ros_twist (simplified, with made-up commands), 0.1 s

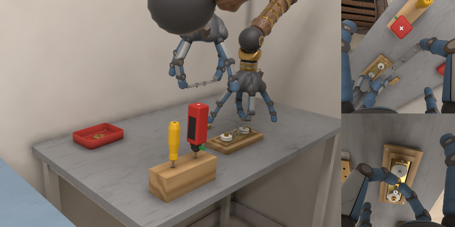R 268 -442 78, 1 0 -100, -18 98 0, 8, tips 0 -14 162, 116 0 177, 0 14 162, -121 0 175. L 438 -204 279, 0 0 -100, 71 71 0, 122, tips 0 71 179, 116 0 177, 0 -71 179, -116 0 177. Base. Camera 496 803 519, 2 -95 -32, -100 -3 2

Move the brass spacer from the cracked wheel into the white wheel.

right_twist: {linear: {x: -0.013, y: 0.001, z: -0.043}, angular: {x: 0.02, y: 0.04, z: 0.01}}
right_gripper: {position: 0.000}
right_thumb: {thumb_x: 0.000, thumb_y: 0.000, thumb_z: 0.000}
right_index: {index_x: 0.000, index_y: 0.000, index_z: 0.000}
right_middle: {middle_x: 0.000, middle_y: 0.000, middle_z: 0.000}
right_ring: {ring_x: 0.000, ring_y: 0.000, ring_z: 0.000}
left_twist: {linear: {x: 0.000, y: 0.000, z: 0.000}, angular: {x: 0.00, y: 0.00, z: 0.00}}
left_gripper: {position: 0.107}
left_thumb: {thumb_x: 0.000, thumb_y: 0.000, thumb_z: 0.000}
left_index: {index_x: 0.000, index_y: 0.000, index_z: 0.000}
left_middle: {middle_x: 0.000, middle_y: 0.000, middle_z: 0.000}
left_ring: {ring_x: 0.000, ring_y: 0.000, ring_z: 0.000}
cmd_vel: {linear: {x: 0.000, y: 0.000}, angular: {z: 0.00}}
